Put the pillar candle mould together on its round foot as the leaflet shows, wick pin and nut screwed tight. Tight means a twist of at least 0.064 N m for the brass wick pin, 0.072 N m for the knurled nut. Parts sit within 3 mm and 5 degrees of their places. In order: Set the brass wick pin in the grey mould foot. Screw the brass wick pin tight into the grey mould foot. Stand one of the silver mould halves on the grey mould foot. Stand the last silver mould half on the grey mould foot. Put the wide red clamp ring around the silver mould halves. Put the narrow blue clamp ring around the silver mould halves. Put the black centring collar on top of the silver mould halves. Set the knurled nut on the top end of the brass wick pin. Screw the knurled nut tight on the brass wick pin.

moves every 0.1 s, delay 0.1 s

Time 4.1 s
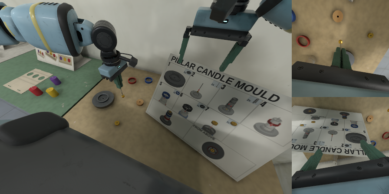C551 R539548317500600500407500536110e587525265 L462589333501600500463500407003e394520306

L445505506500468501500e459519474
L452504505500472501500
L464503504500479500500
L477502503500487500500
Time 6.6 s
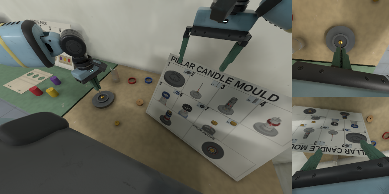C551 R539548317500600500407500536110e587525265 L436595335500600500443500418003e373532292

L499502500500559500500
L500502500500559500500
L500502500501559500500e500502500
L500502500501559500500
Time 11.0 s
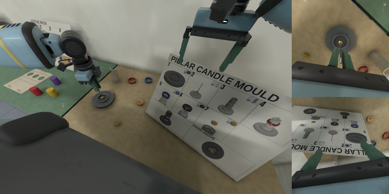C551 R539548317500600500407500536110e587525265 L436596334500600500490500599012e372533291

L500500500499442500500e499501500
L500500500500442499500
L500500500500441499500
L500500500500441499500
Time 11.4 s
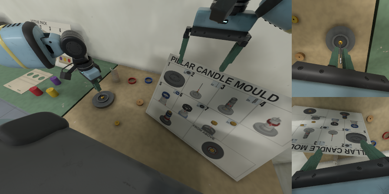C551 R539548317500600500407500536110e587525265 L436596334500600500417500556012e372533291

L500500500500442499500
L500500500500442500500e501501501
L500500500499441500500
L500500500500441499500
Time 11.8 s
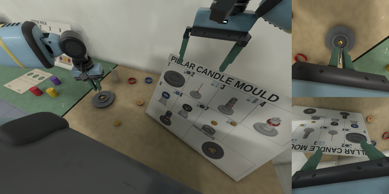C551 R539548317500600500407500536110e587525265 L436596334500600500404500472012e373532291

L500500500500441499500
L500500500500442499500
L500500500500442500500e499502500
L500500500500446500500
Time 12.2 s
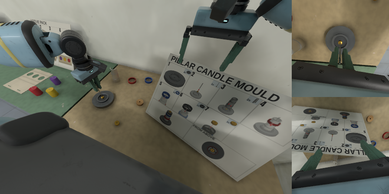C551 R539547317500600500407500536110e587525265 L436596334500600500461500408012e373531291

L500501500500455500500
L500500500500470500488
L500499500500486500500
hold
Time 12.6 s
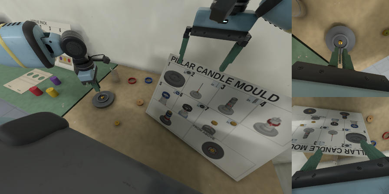C551 R539548317500600500407500536110e587525265 L436596334500600500525500403005e373531291

hold
L500500500501510500500
L500500500501526500500
L500500500500541500500
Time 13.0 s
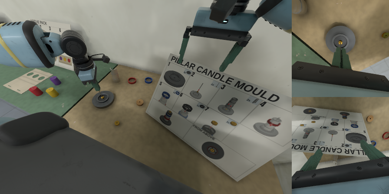C551 R539548317500600500407500536110e587525265 L436596334500600500524500403003e373531291

L500500499500552500500
L500500499501557500500e498505499
L500500499501558500500
L500500499500559500500
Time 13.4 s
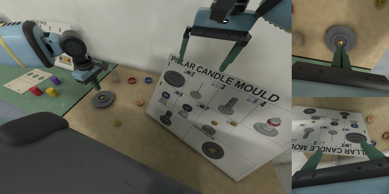C551 R539548317500600500407500536110e587525265 L436596334500600500453500412003e373531291

L500500499500559500500
L500500499501559500500
L500500499501559500500e500503500
L500500499501559500500
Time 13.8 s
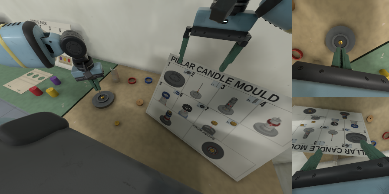C551 R539548317500600500407500536110e587525265 L436596334500600500402500480003e373531291

L500500499501558500500
L500500499501558500500
L500500499500559501500e499503500
L500500499500559501500
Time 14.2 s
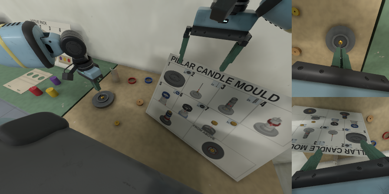C551 R539548317500600500407500536110e587525265 L436596334500600500422500562003e373532291

L499500499500559500500
L499500499501559501500
L500500499501558501500
L500500500501558501500e499503500
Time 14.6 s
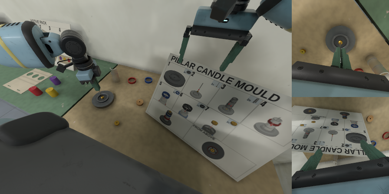C551 R539547316500600500407500536110e587525265 L436596334500600500498500600003e372532291

L500500500501559501500
L499500500501559501500
L499500500501559500500
L500500500501558500500
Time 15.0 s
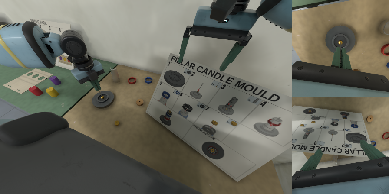C551 R539547317500600500407500536110e587525265 L436596334500600499576500565003e372533292

L500500500501558500500e498503499
L500500500501559500500
L500500500501559500500
L500500500501554500500
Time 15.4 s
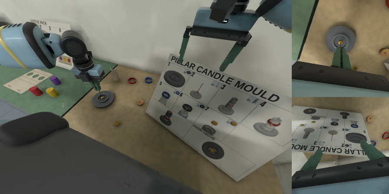C551 R539548317500600500407500536110e587525265 L436596334500600499599500483003e372533292

L500500500501545500500
L500500500501530500500e498504499
L500500500501514500500
hold
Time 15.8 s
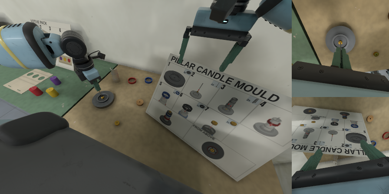C551 R539548317500600500407500536110e587525265 L436596334500600500568500426003e372534292

hold
L500500500500500500515
L500500500500500500509
hold
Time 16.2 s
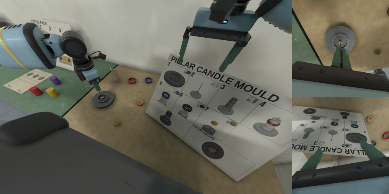C551 R539548317500600500407500536110e587525265 L436597335500600499565500424003e372534292

hold
L500500500501497500500
L500500500501482500500
L500500500500466500500
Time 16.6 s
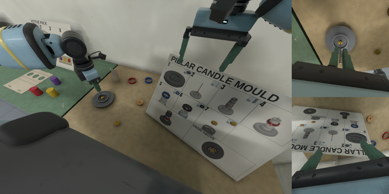C551 R539548317500600500407500536110e587525265 L436597334500600500566500425012e372534292

L500500500500453499500
L500500500500445499500
L500500500500442500500e499502500
L500500500499442500500
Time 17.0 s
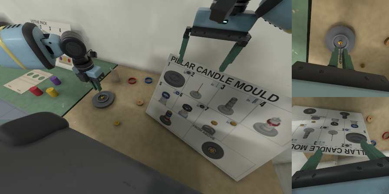C551 R539548317500600500407500536110e587525265 L436597334500600500598500481012e372533291

L500500500499442499500
L500499500500441499500
L500500500500441500500
L500500500500441500500
